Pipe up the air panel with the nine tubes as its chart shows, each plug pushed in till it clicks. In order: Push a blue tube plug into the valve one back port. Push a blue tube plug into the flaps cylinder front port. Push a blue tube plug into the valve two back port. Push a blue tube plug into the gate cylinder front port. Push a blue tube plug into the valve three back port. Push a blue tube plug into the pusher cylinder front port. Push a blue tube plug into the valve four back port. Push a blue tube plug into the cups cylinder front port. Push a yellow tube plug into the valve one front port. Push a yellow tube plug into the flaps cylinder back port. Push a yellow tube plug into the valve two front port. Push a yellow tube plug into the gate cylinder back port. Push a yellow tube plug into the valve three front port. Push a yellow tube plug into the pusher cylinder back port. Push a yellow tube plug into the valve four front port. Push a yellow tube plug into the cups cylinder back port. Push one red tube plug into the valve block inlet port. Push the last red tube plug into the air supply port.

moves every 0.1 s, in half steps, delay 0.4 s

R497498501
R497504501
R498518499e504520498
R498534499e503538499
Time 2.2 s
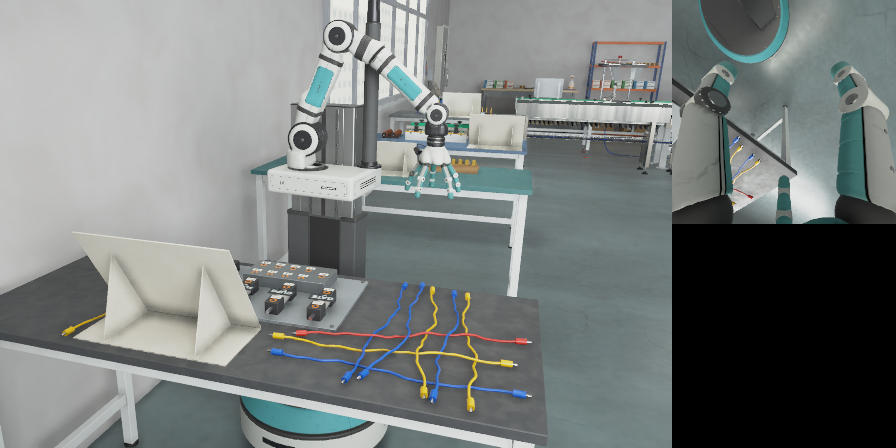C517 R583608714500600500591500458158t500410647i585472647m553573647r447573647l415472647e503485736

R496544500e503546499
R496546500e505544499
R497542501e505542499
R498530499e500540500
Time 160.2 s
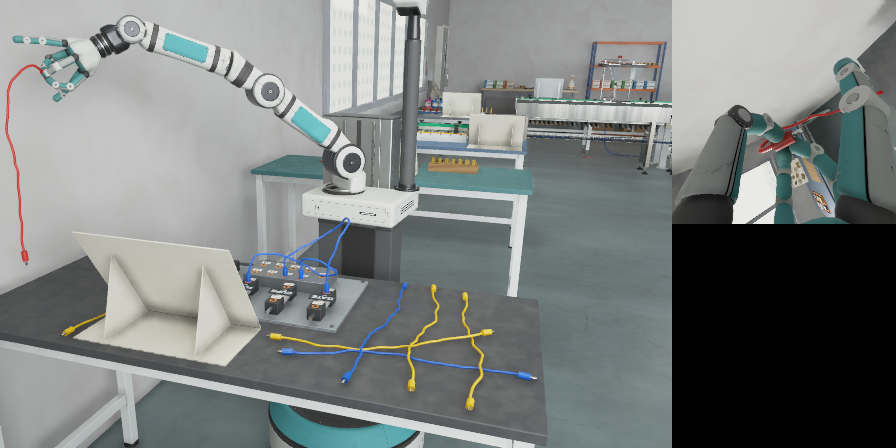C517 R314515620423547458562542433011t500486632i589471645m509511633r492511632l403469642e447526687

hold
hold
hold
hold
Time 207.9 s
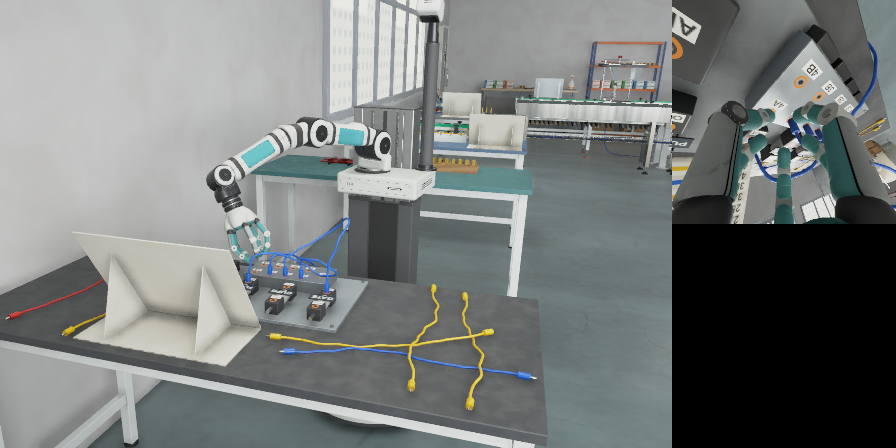C517 R440645652542587475575451455046t500469646i529490647m518525647r482525647l471490646e480564741

R489434510495504504500t500504499i494502498m496495498r504495498l505502498
R485402517493504508500t500501500i498501500m499499500r501499500l501501500
R485392526493504508500t500502500i496501499m498497499r503497499l503501499
R493402552498502503500t500506497i490503496m494493496r506492496l509503496
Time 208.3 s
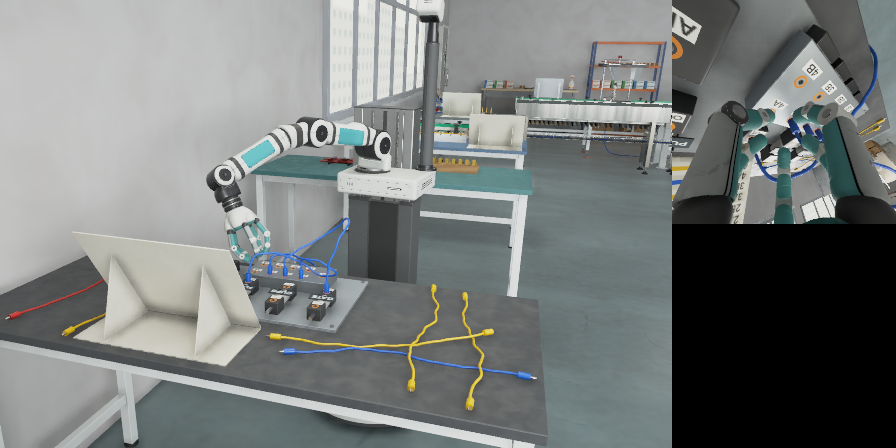C517 R440645652542587475575451455046t500469646i529490647m518525647r482525647l471490646e480564741

R508430581505498496500t500501500i499500500m499500500r500499500l501500500
R519464606507494492500t500499501i503499501m501502502r498503501l498499502
R530492619507494492500l495498503
R534504629506496494500i504499501
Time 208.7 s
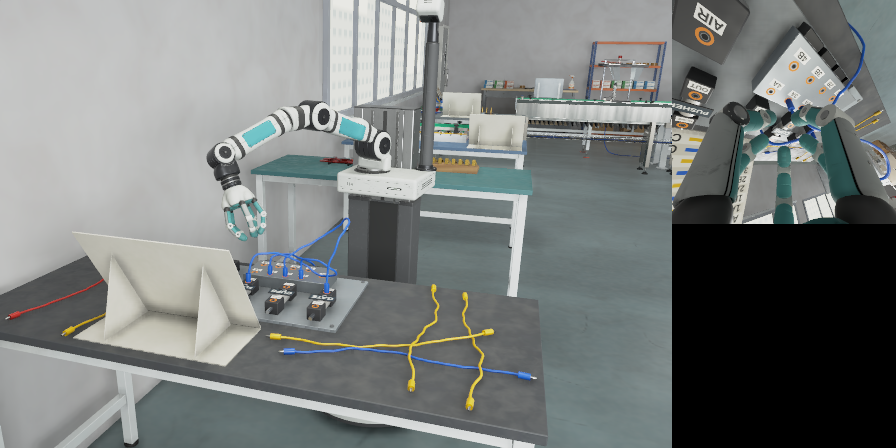C517 R436624657536588469576453455039t500472646i525492646m516522646r484522646l474491646e483542749

R538506633m501501500r499501501
R540510637
R540516642
R536540630
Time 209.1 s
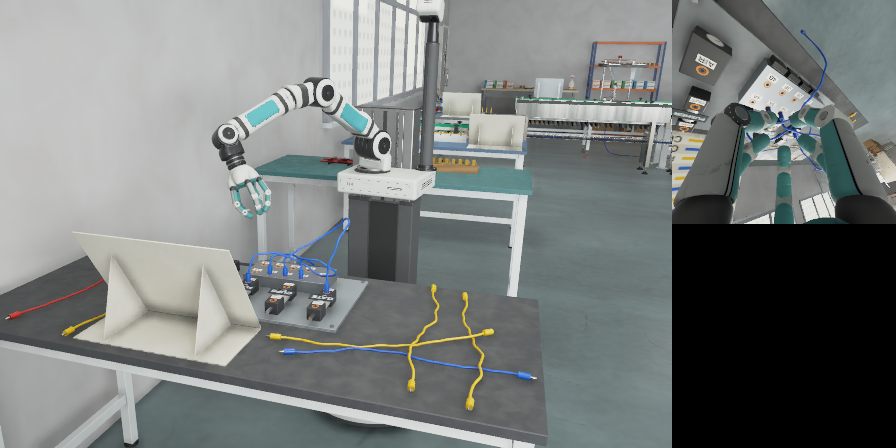C517 R441617680541588474575452455039t500472646i526491646m516522647r484522646l474491646e488524762

R530574608
R525608577501500498500
R521626547
R525632521499502497500
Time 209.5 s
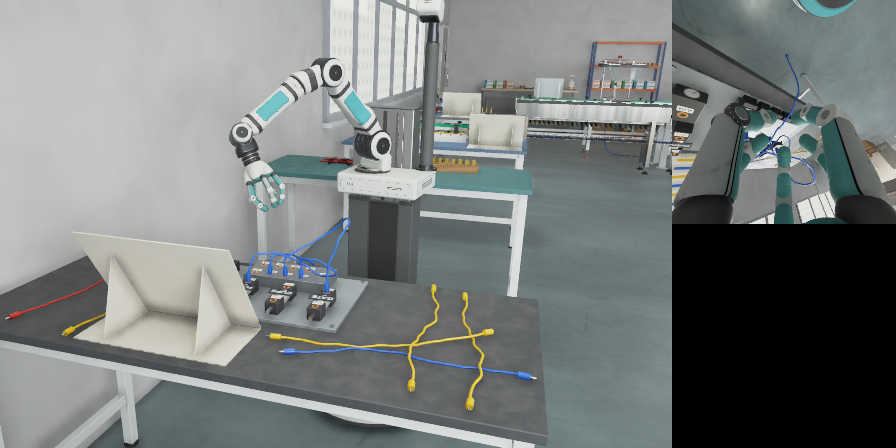C517 R449620707541587474575451455041t500472647i527491646m516523646r483523647l473491647e494513774

R532632505496504495500
R539628493494508494500
R544622484495510493500
R544616480493510492500
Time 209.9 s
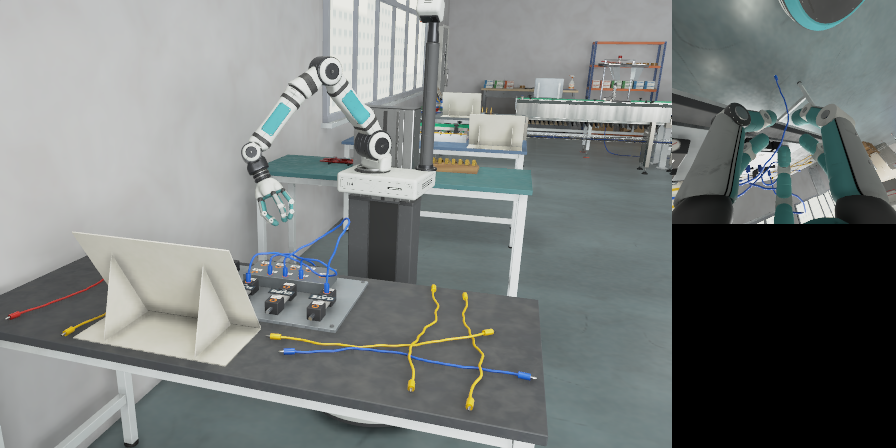C517 R455645725543587474574450455041t500472647i527491646m517523646r483523647l473491647e487518775

R545614478493510492500
R539598481494508494500
R530572485494506494500
R518542492
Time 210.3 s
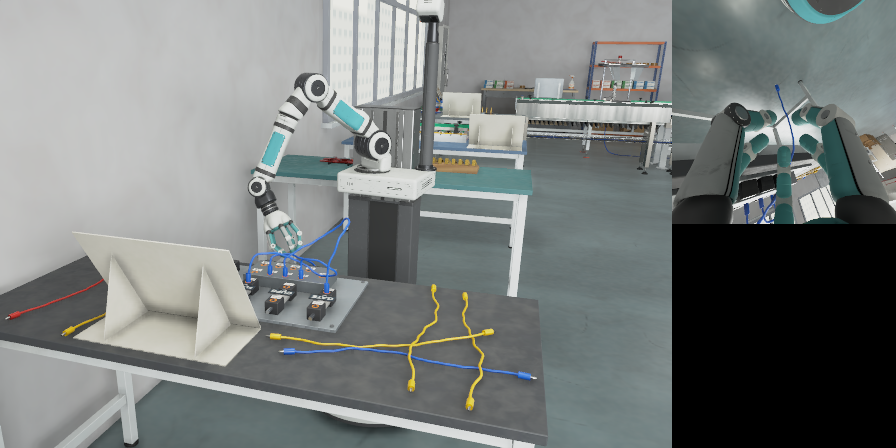C517 R464673722546583469568444453041t500472647i527491646m517523646r483523647l473491647e475534766

R506516497498504499500
hold
hold
R503500499
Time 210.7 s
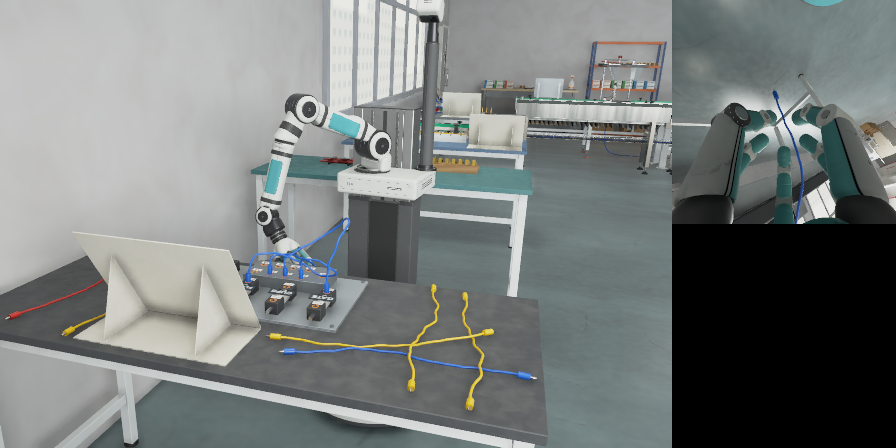C517 R471693718550579463562438452041t500472647i527491646m517523646r483523647l473491647e470549760

R508518486502500501500
R516540472503500502500
R522560458505500503500
R526570451506500501500
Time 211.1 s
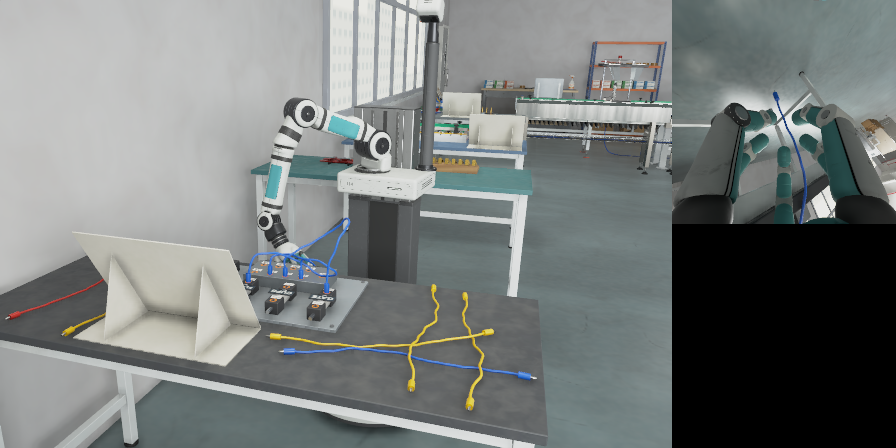C517 R472694717549578462561438451041t500472647i527491646m517523646r483523647l473491647e470549760

R528574447506500501500
R531574446505500503500
R537566448505500503500
R543558451
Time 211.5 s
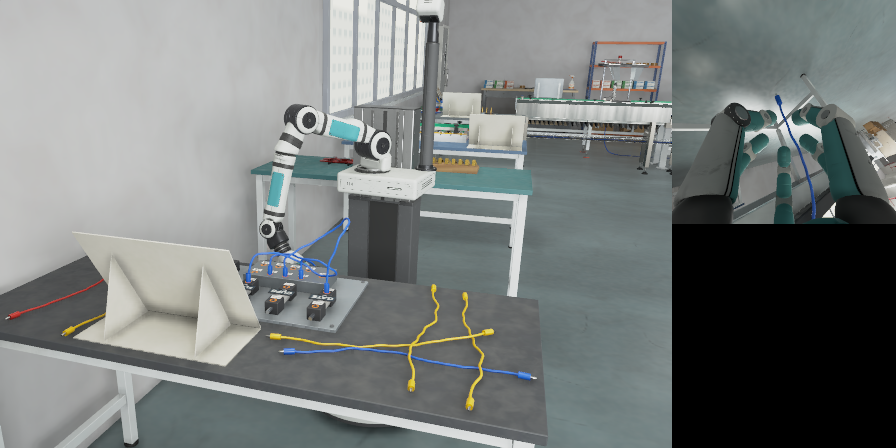C517 R475704710548580465562440449041t500472647i527491646m517523646r483523647l473491647e472560751

R542544460
R538530471
R521514484
R506504497502500501500
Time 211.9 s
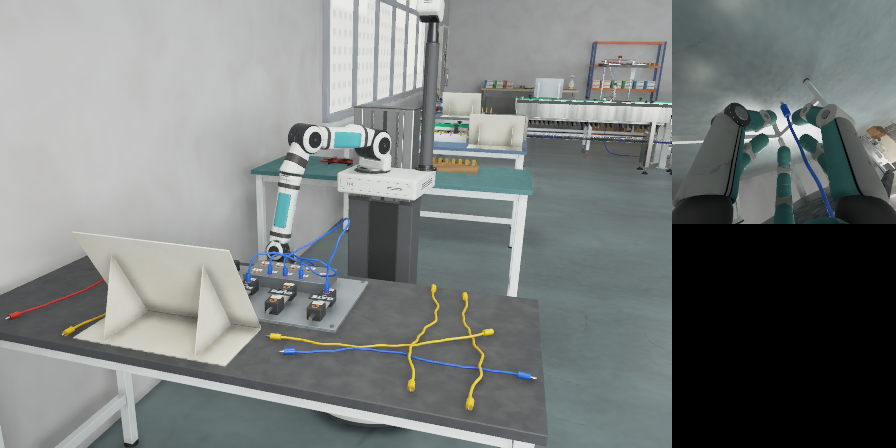C517 R483720698548582469563443447041t500472647i527491646m517523646r483523647l473491647e477574741

hold
hold
hold
hold
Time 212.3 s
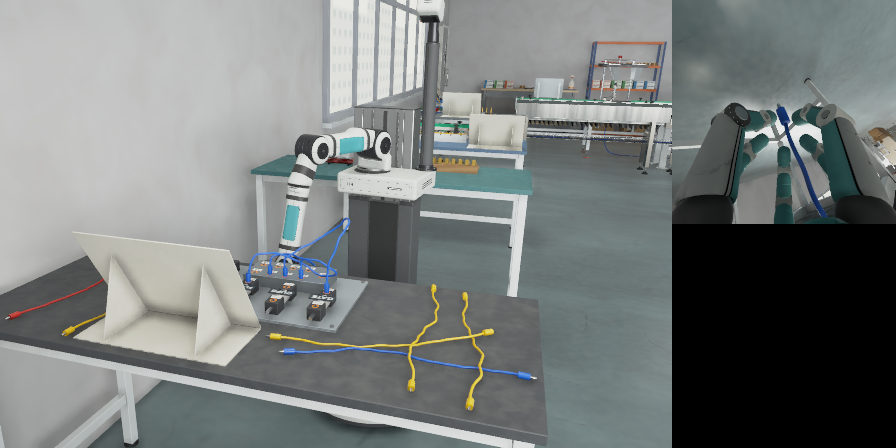C517 R489726693547582469563444447041t500472647i527491646m517523646r483523647l473491647e481578738

R503508506488502493500
R505520512480502486500
R509526505484500488500
R515526495
R518524489
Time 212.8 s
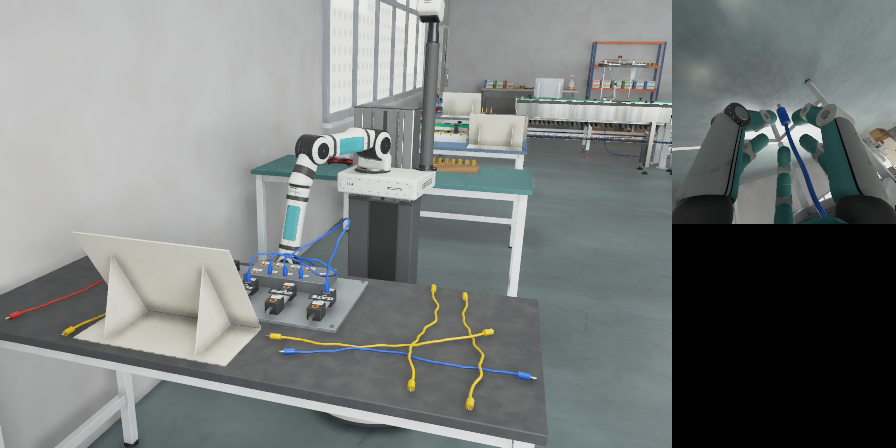C517 R489726693548582469563443447041t500472647i527491646m517523646r483523647l473491647e480580738

R518522489
R510512494
hold
hold
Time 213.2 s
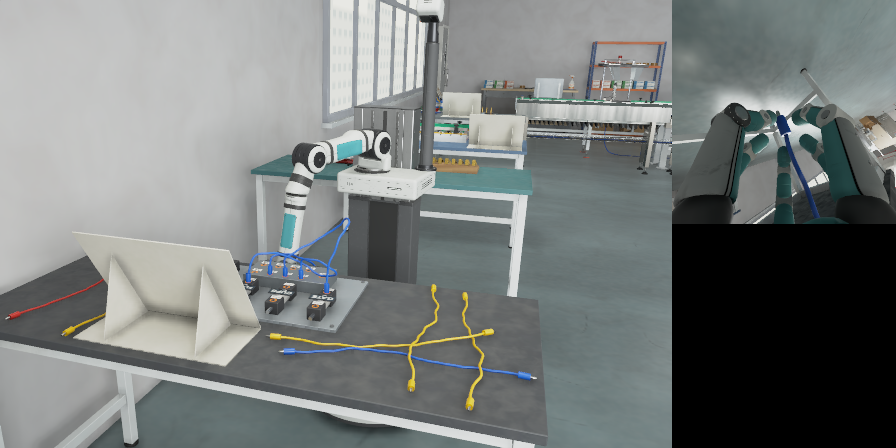C517 R492732693553575461559434453041t500472647i527491646m517523646r483523647l473491647e479588739

hold
R501498494
R504498489
R504500493
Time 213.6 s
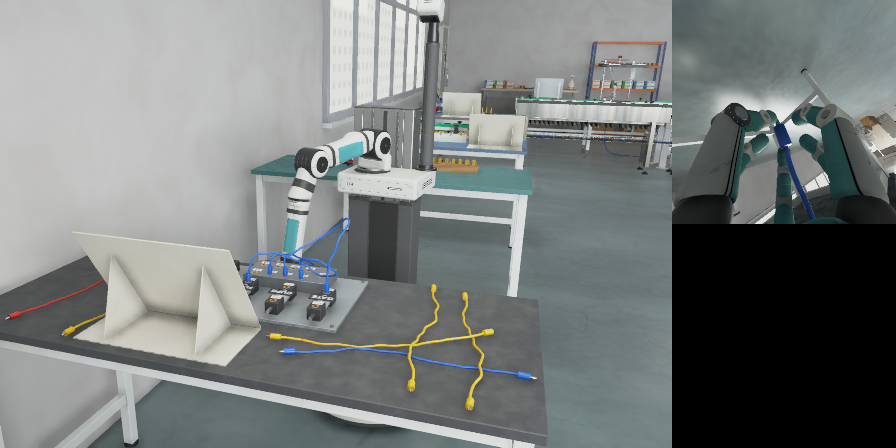C517 R493735691553576461559435452041t500472647i527491646m517523646r483523647l473491647e480590738

hold
R499498502
hold
hold
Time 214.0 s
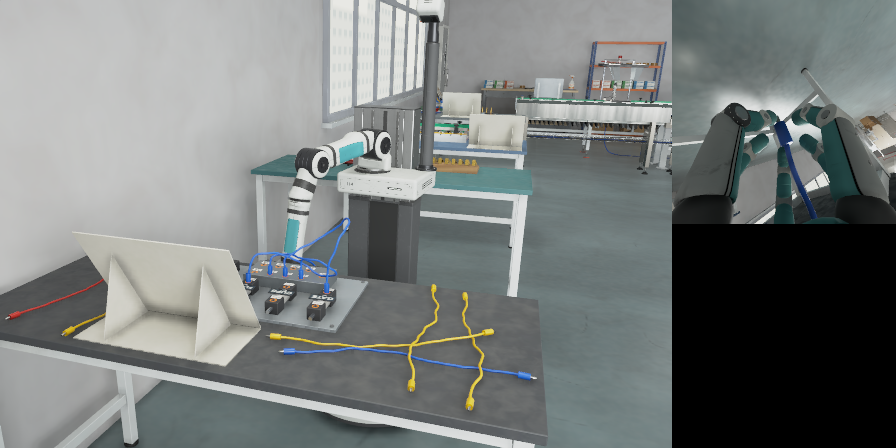C517 R494735690553576461559435452041t500472647i527491646m517523646r483523647l473491647e481590738

hold
hold
R500496504
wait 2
R500498500
hold
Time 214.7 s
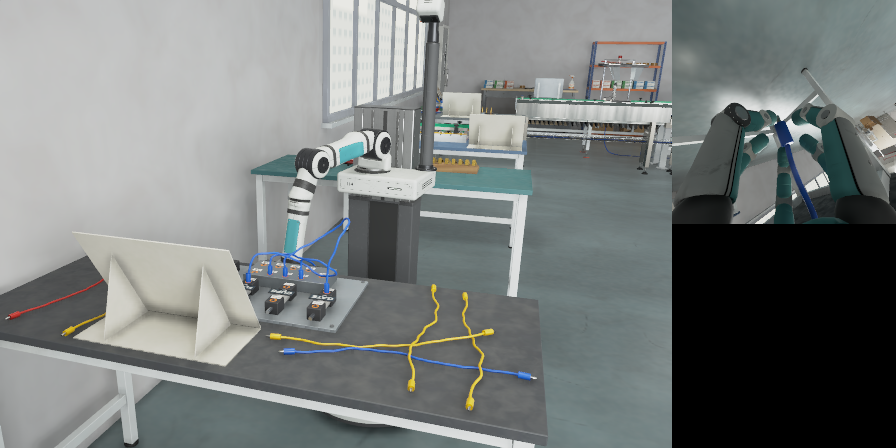C517 R494735690553576461559435452041t500472647i527491646m517523646r483523647l473491647e481590738

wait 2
Rt500503500i497501500m498497500r502497500l503501500
Rt500505500i496501500m497496500r503496500l505502500
Rt500505500i496501500r503496500
Rt500505500i496501500m497496500r503495500l505502500
Rt500505500i496501500m497496500r503495500l505502500
Rt500505500i496502500m497496500r503495500l505502500
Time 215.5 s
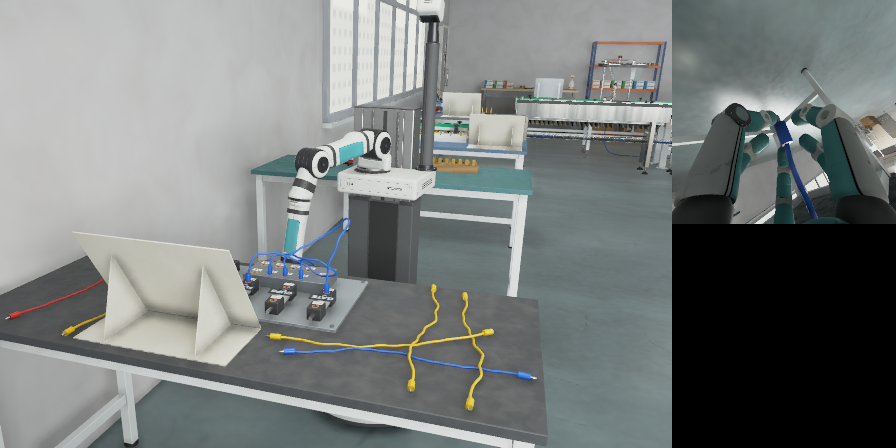C517 R494735690553576461559435452036t500474647i525492646m515521647r485521647l475492647e481590738

Rt500505500i496502500m497496500r504495500l505502500
Rt500505500i495502500m497496500r504495500l505502500
Rt500505500i495501500m497495500r504495500l506502500
Rt500501500i495501500m498497500r504495500l506502500
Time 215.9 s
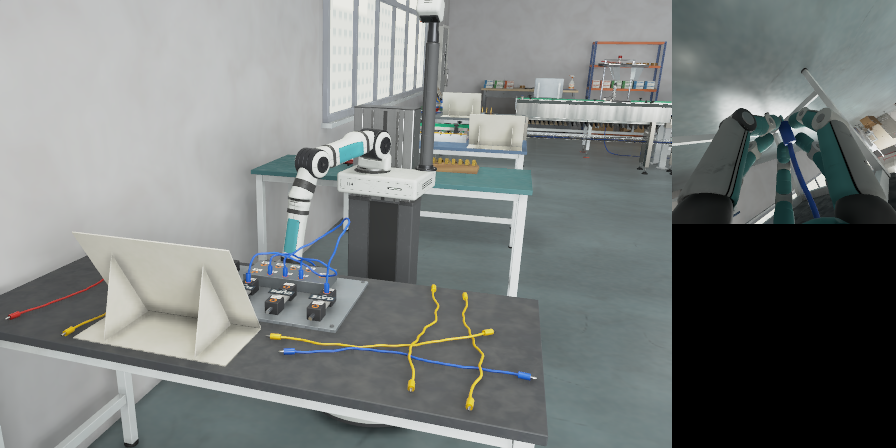C517 R494735690553576461559435452024t500481647i521493647m512517647r488516647l481494647e481590738

Rm500500499r504495499l506502499
Rt500499499i500500499r501499499l506502499
Rl507502500
Rt500506497i491503495m495492496r506491494l508503495
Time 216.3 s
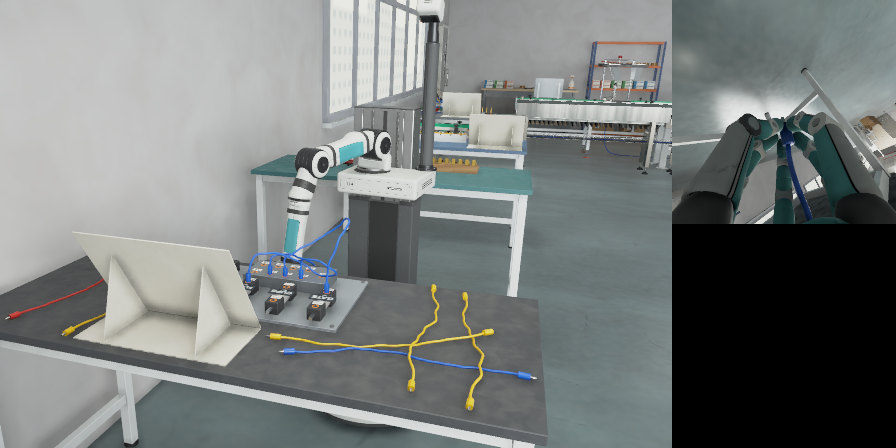C517 R494735690553576461559435452015t500485647i517495647m510514648r492511648l486496647e481590738

Rt500516492i477507487m487481487r514480485l520506485
Rt500523486i467511476m480473477r520472474l529510473
Rt500523484i465512473m480473475r520471472l532511471
Rl531511472
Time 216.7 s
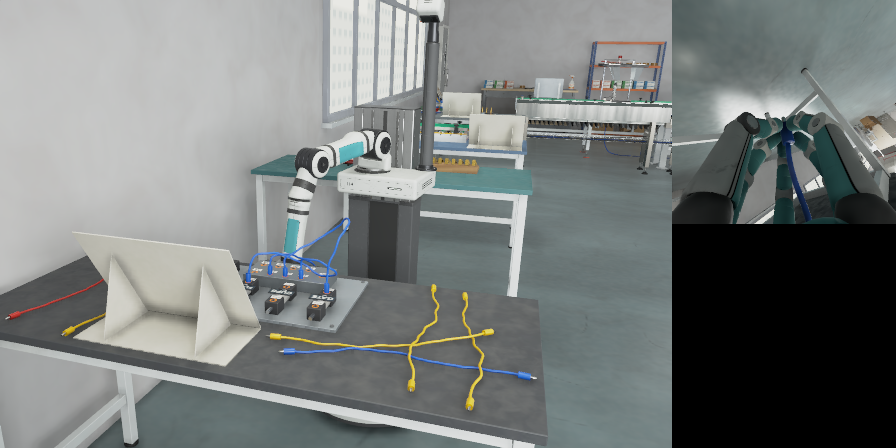C517 R494735690553576461559435452016t500484646i518494647m510515647r493511648l491497648e481590738

Rl530511473
hold
hold
hold
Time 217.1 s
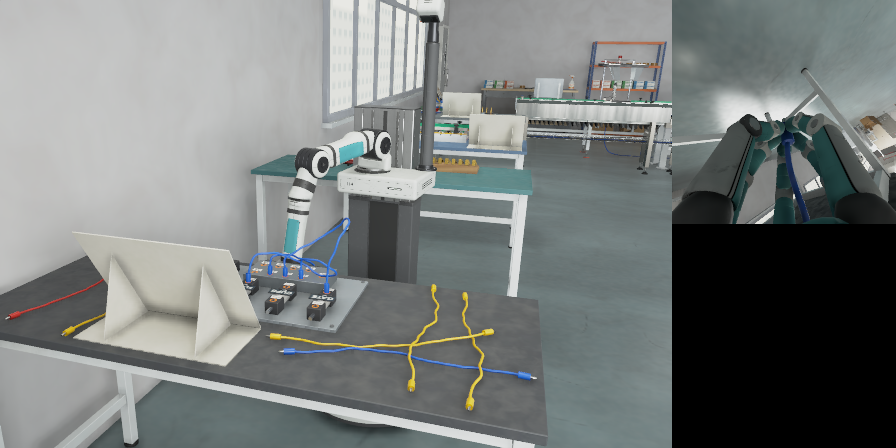C517 R494735690553576461559435452008t500488645i515495646m508511645r495508646l492497646e481590738

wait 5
Ri465511472l529511474
hold
hold
R504472516
R509444536
R516416551501504498500
R520398560504508498500
R516384560507508500500
R510378554510506503500
R502378536511506509500
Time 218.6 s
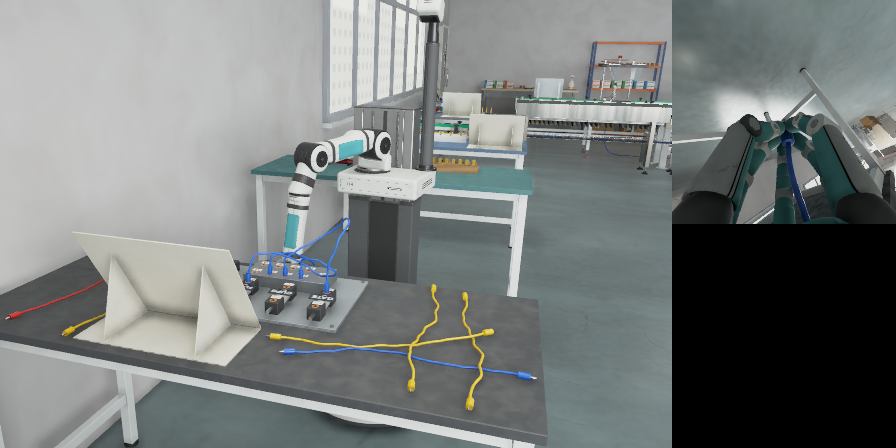C517 R495729693552576461559435452008t500488645i515495646m508511645r495508646l492497646e480583739

R492380521514508513500
R487382511517514515500m482473476r519472473l529510475
R484382507519518516500
R484382504520520517500
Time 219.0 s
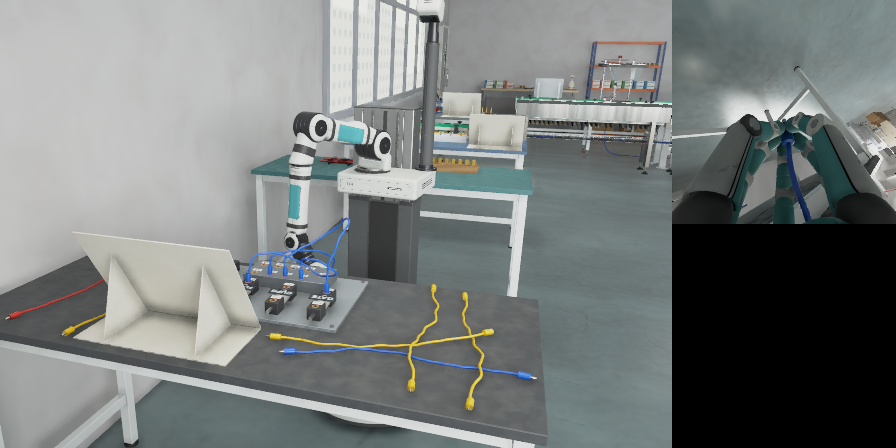C517 R498701707548579462556439445008t500488645i515495646m508511645r495508646l492497646e482548746

R481386501518520517500
R479390500516518516500
R478390499514514515500
R475384492513502517500
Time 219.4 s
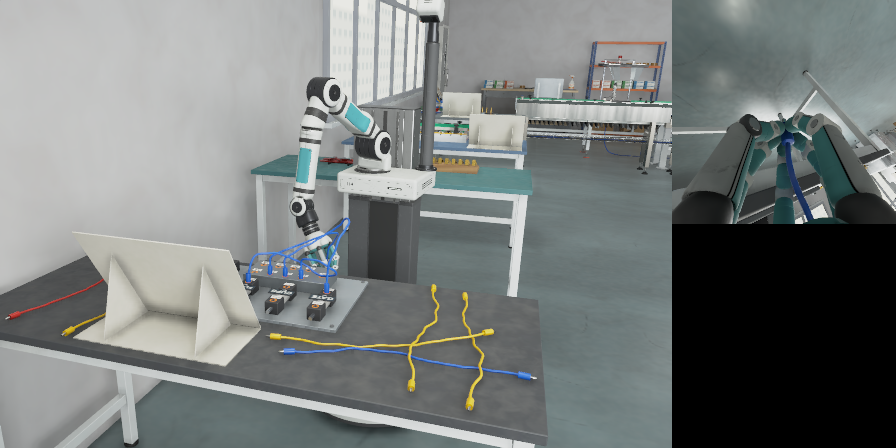C517 R494676710534588467556453431008t500488645i515495646m508511645r495508646l492497646e497521757

R469376486512490516500i465512471r518472473l528511475
R461368480510474515500
R454362471510456515500
R452362467509446512500
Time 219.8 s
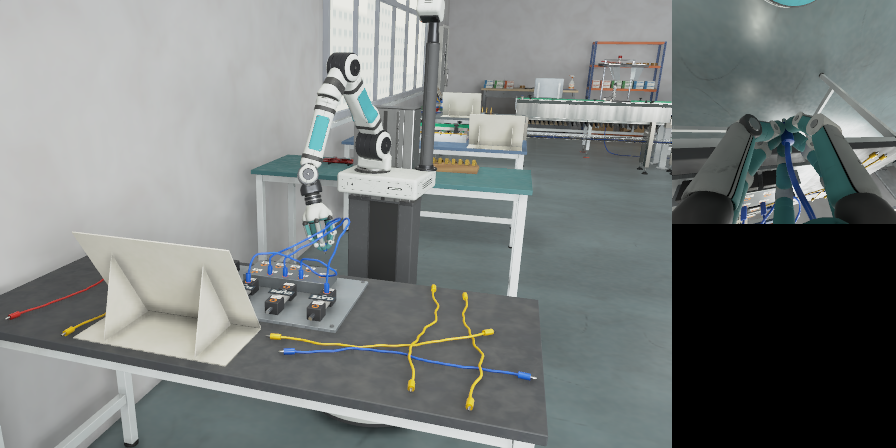C517 R490652710519595475552468421008t500488645i515495646m508511645r495508646l492497646e513505771

R453370466509442508500l528510476
R461394472509452505500
R470424480505464503500i466511473m481474475r520472472l531511472
R484458488502480501500
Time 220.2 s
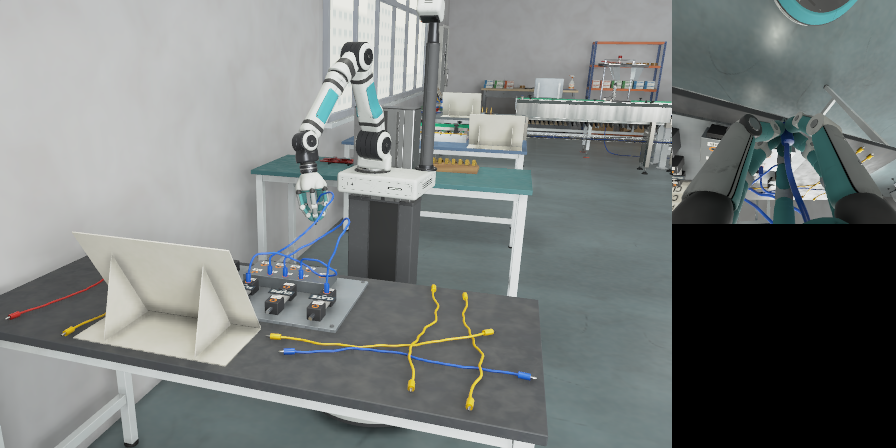C517 R481623705513598485573481434008t500488645i515495646m508511645r495508646l492497646e521500781

R495484497
R499496502500498500500
hold
hold
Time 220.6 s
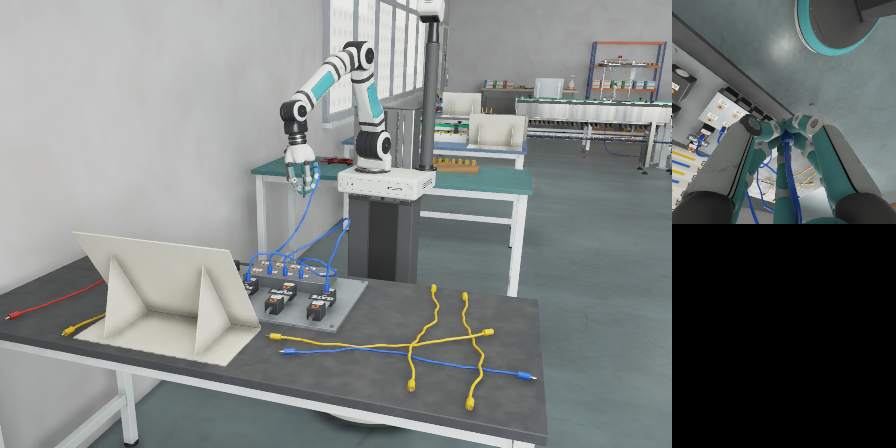C517 R474603700513599494591486460008t500488645i515495646m508511645r495508646l492497646e520500780

hold
B504499500
B512496500
B523492500
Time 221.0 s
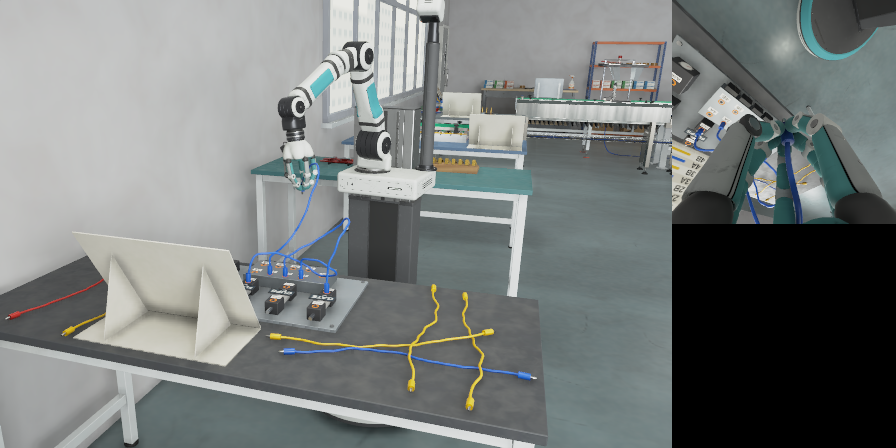C517 R474602700513599495591486462008t500488645i515495646m508511645r495508646l492497646e520500780

B532488500
B540486500
B545484499
B547483499
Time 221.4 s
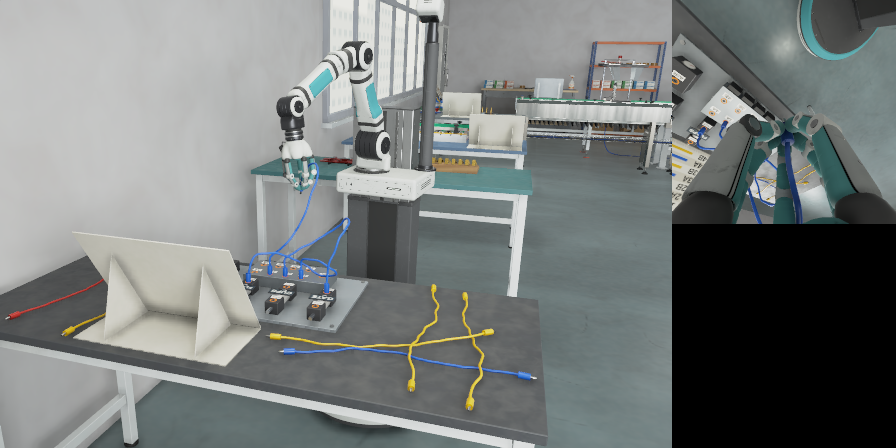C517 R470602696513599494591486461008t500488645i515495646m508511645r495508646l492497646e516500776

R499498502 B547483500
B546484500
B543485500
B536487499
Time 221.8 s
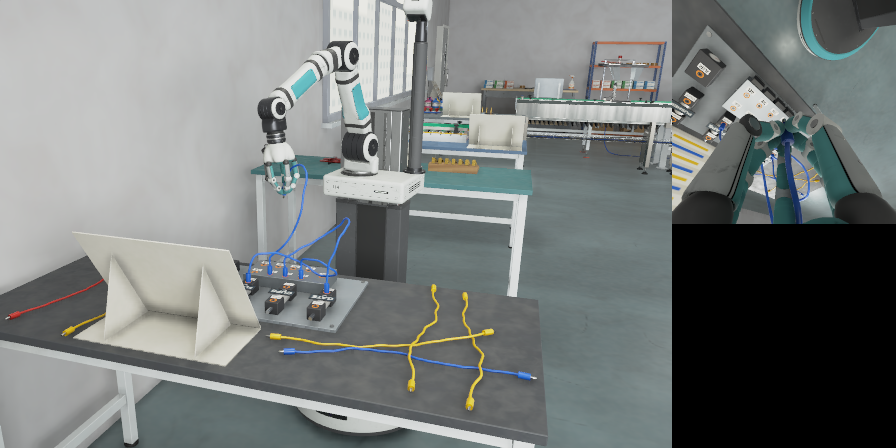C517 R457602683513599494591486461008t500488645i515495646m508511645r495508646l492497646e506500765

B528490499
B519493500
hold
hold
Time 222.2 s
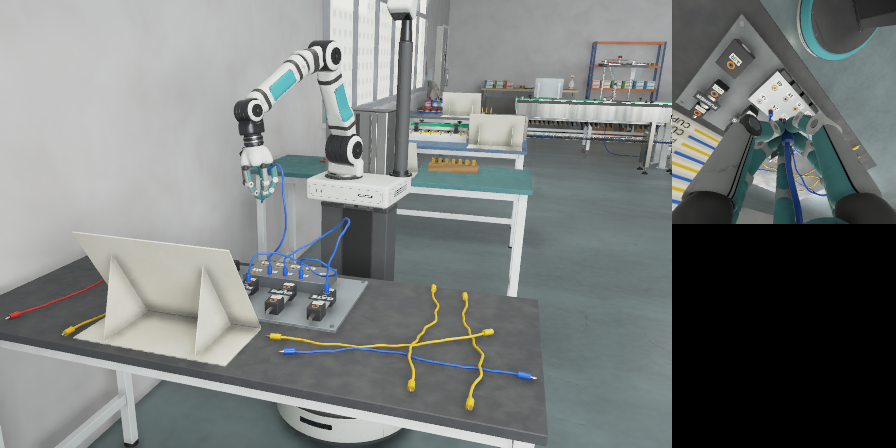C517 R441603667513599495591486461008t500488645i515495646m508511645r495508646l492497646e488500747

hold
hold
hold
hold
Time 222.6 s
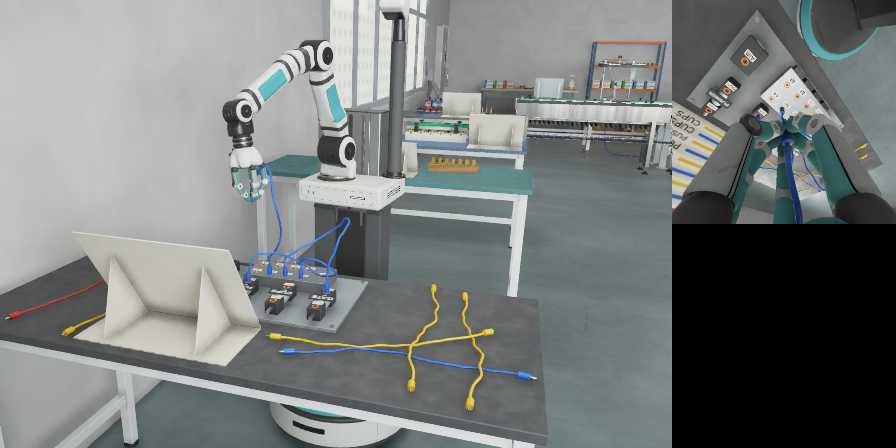C517 R437602664513599494591486461008t500488645i515495646m508511645r495508646l492497646e484500744

hold
hold
hold
R478498482498496499500
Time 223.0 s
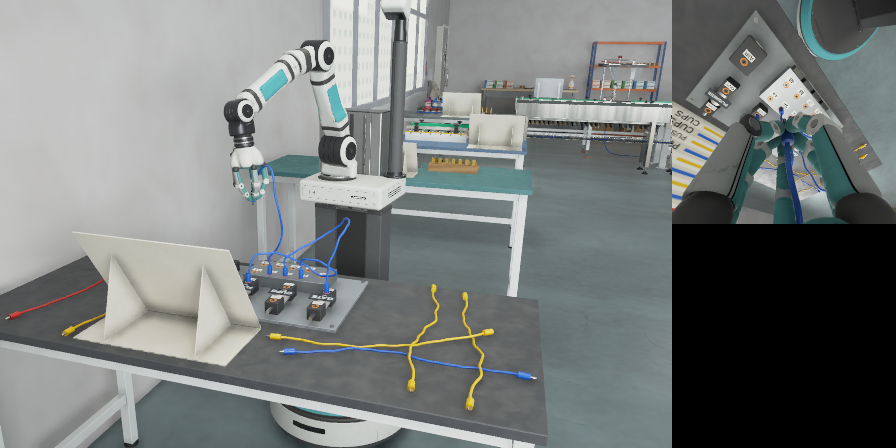C517 R438602664513599495591486461008t500488645i515495646m508511645r495508646l492497646e484500744

R450498462498492496500
R428500442497488494500
R413502431497486494500
R408510428494484494500
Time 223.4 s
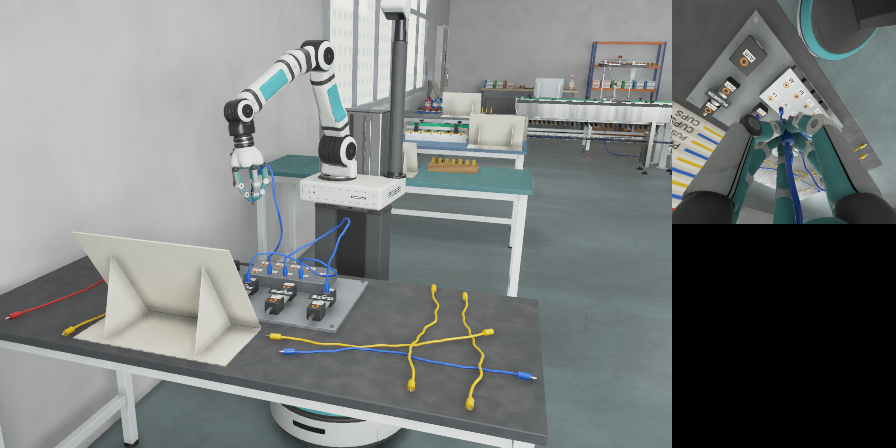C517 R436602662513599494592486462008t500488645i515495646m508511645r495508646l492497646e483501742

R415522432494486494500
R437550449495490497500
R461576468496494500500
R483586485
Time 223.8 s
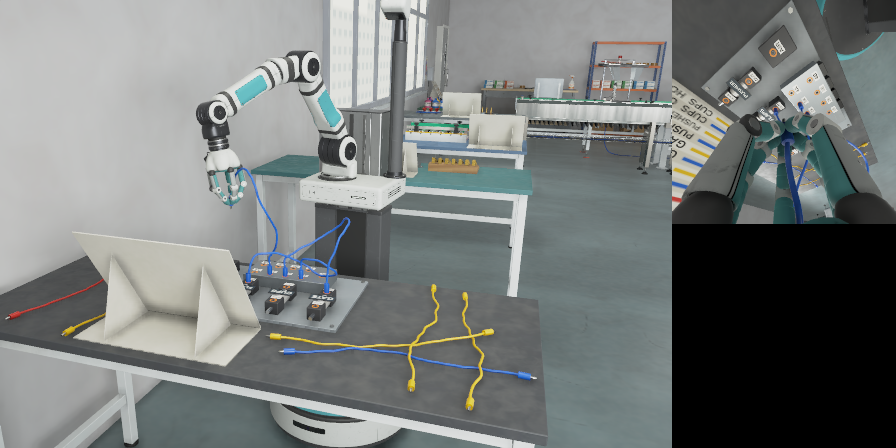C517 R418603647519598494594480473008t500488645i515495646m508511645r495508646l492497646e468513727

R495588497497500501500
R501582503
R501574503
R501564503
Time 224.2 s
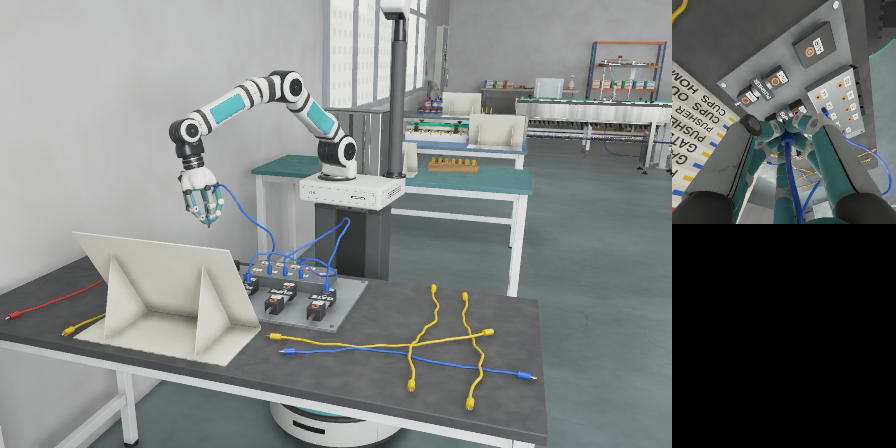C517 R408618639521597493595478478008t500488645i515495646m508511645r495508646l492497646e458526718

R501558503
R501550503
R501542503
R501524503
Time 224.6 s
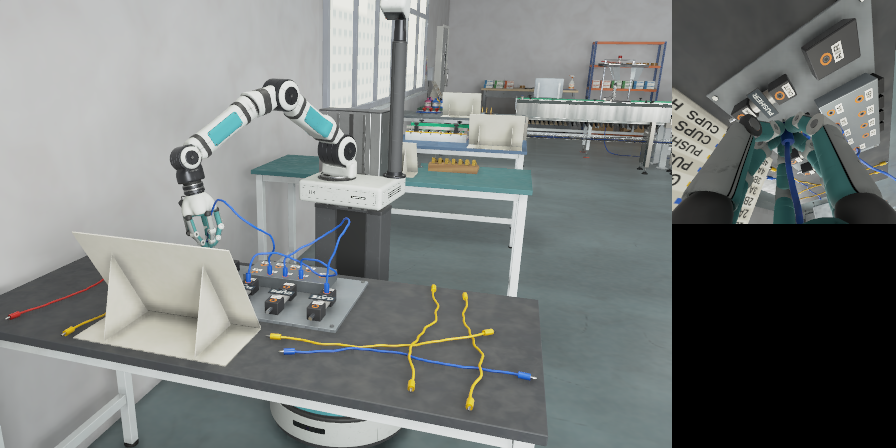C517 R408635639521597492595478478008t500488645i515495646m508511645r495508646l492497646e455532714

hold
hold
hold
hold
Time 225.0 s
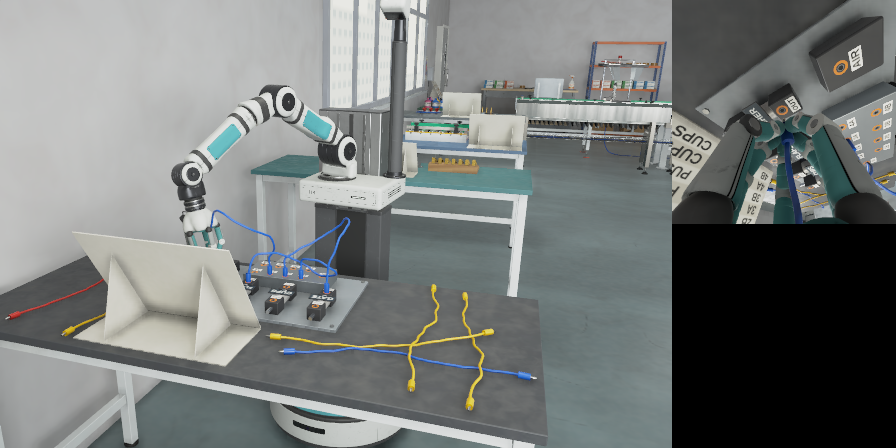C517 R408644639521597492595478478008t500488645i515495646m508511645r495508646l492497646e454535713

hold
R500514500497500498500
R502528501495500497500
R502528501
R501520503497500501500
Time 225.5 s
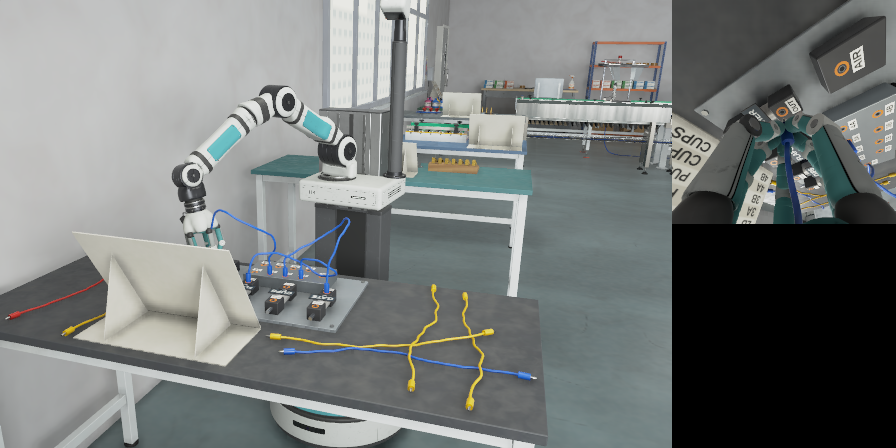C517 R408644639521597492595478478008t500488645i515495646m508511645r495508646l492497646e454536713

R501518503
R501516503
R502514501
hold
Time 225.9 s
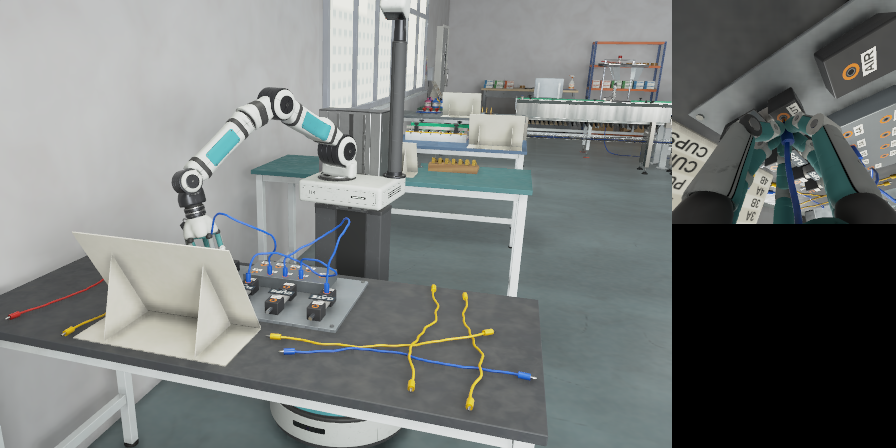C517 R408650639522597490595476479008t500488645i515495646m508511645r495508646l492497646e452538712

hold
hold
R502500504
R502486504
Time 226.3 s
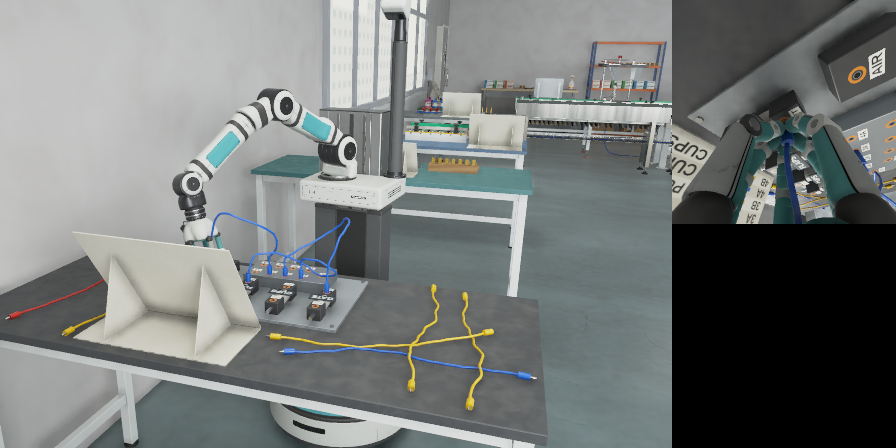C517 R408651639522597489595476479008t500488645i515495646m508511645r495508646l492497646e452539712

R502476501
R502472501
R501482503
R501492503
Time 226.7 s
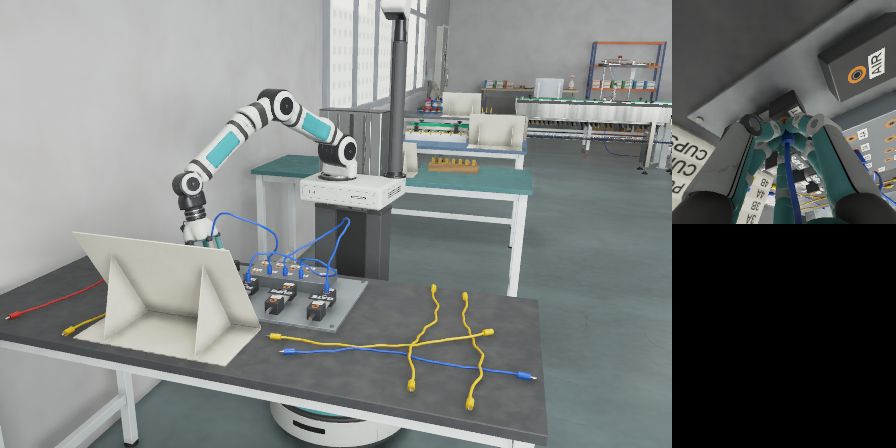C517 R408651639522597489595476479008t500488645i515495646m508511645r495508646l492497646e452538712

hold
hold
hold
R502508501504500500500
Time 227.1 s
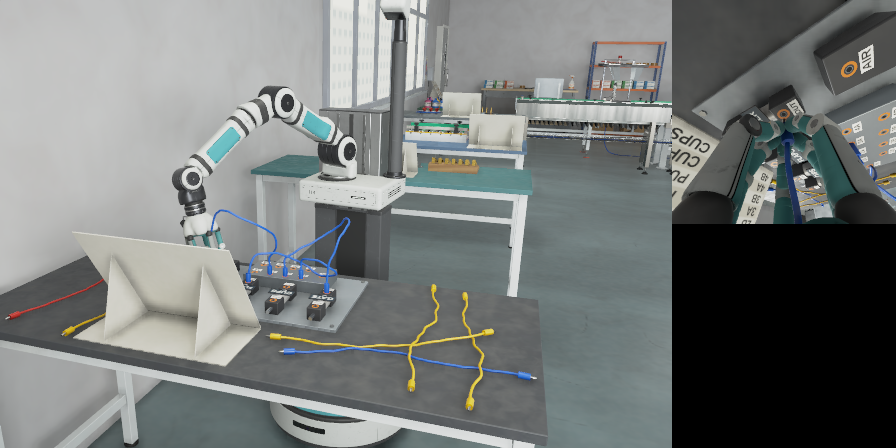C517 R408647639522597489595476479008t500488645i515495646m508511645r495508646l492497646e453536713

R504518500508500502500
R504514500
R502504501
R501504503
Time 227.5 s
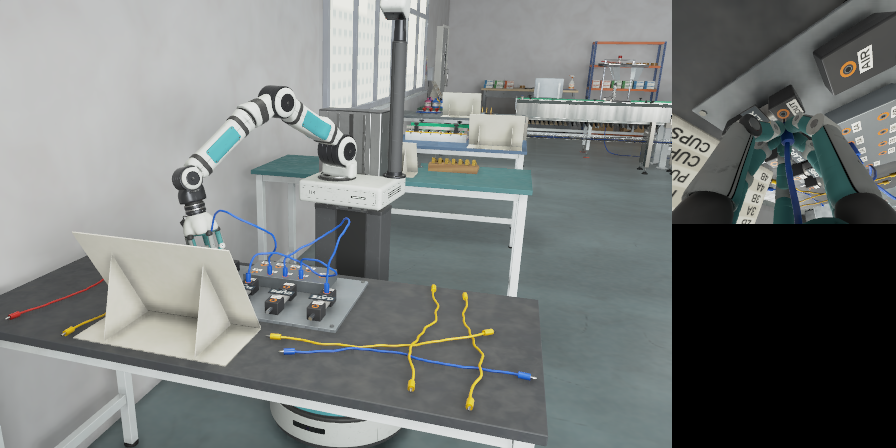C517 R408647639522597490595477479008t500488645i515495646m508511645r495508646l492497646e453537712

R501506503
R502506501
R502506501
hold
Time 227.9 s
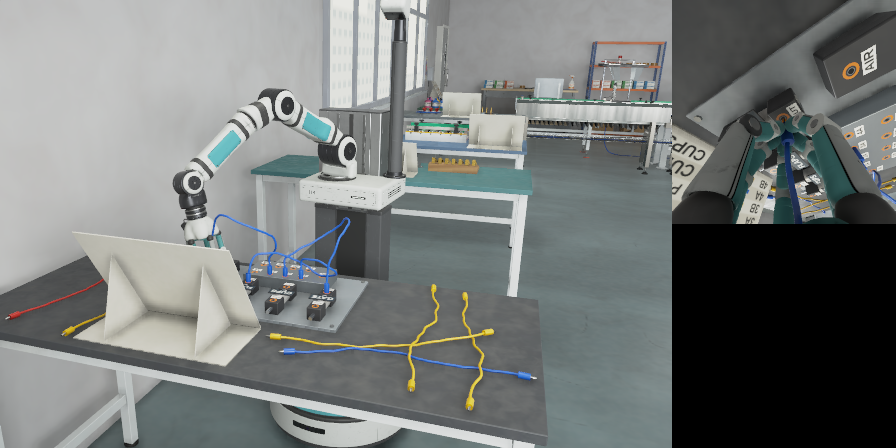C517 R409650639521597493595478478008t500488645i515495646m508511645r495508646l492497646e453538711

hold
R501494503
R499488502
R495488501500500500500
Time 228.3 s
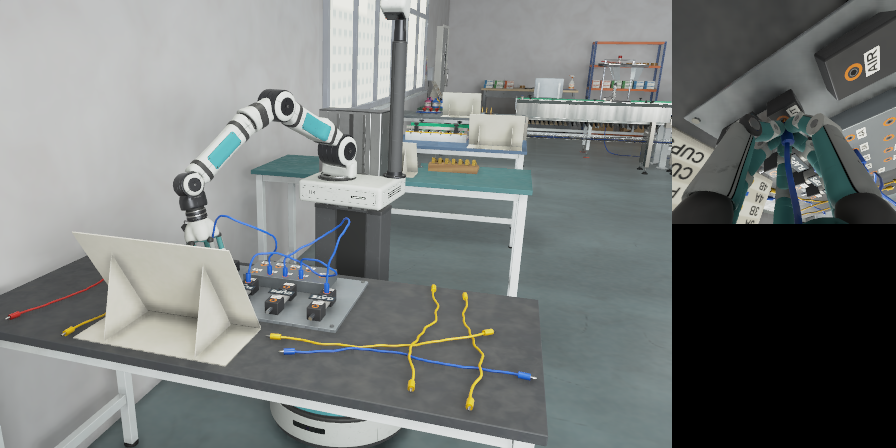C517 R409651639521597493595478478008t500488645i515495646m508511645r495508646l492497646e453539711

R493494505
hold
R498500503
R499504502
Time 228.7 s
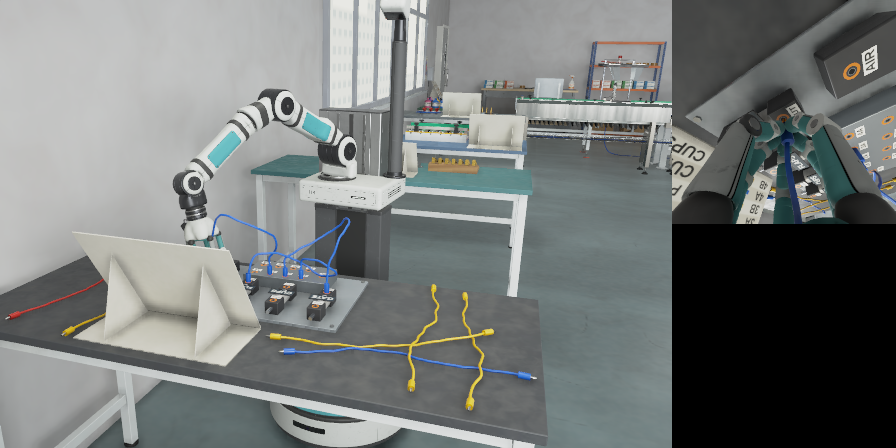C517 R408649639521597493595478478008t500488645i515495646m508511645r495508646l492497646e453538711

R499506502
R502506501
R502504501
R501504503
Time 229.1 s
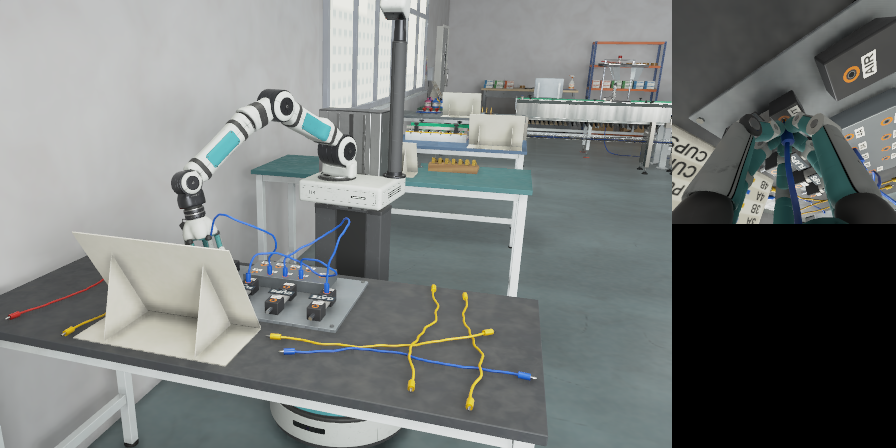C517 R407650639521597493595478478008t500488645i515495646m508511645r495508646l492497646e453539711

hold
hold
R501494503
R503488502
